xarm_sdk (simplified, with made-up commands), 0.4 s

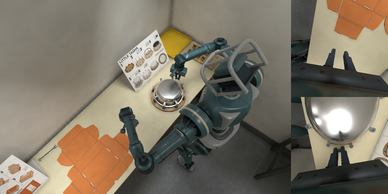R 417 -62 135, 0 -1 -100, 91 42 0, 10. L 339 441 165, 0 1 -100, 95 30 0, 26. Base. Camera -118 605 1381, 40 -27 -88, -65 -76 -6
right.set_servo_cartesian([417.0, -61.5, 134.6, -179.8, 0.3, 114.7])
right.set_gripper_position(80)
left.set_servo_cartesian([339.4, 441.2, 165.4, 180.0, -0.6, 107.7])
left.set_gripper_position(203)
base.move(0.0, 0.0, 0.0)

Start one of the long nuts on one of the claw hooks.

right.set_servo_cartesian([423.6, 32.2, 137.4, -180.0, 0.4, 168.2])
right.set_gripper_position(2)
left.set_servo_cartesian([339.3, 441.2, 165.4, 180.0, -0.5, 107.7])
base.move(0.0, 0.1, 0.0)
